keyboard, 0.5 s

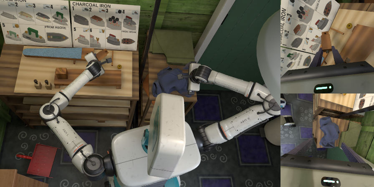R 365 1153 606, -3 94 34, 4 -34 94, 128. L -122 1284 793, -3 72 69, 56 59 -59, 39. Base. Camera 1425, 10 91 41, 99 -11 0

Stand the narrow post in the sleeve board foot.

L> a4 r23 s19 i1 e27 j27 x10
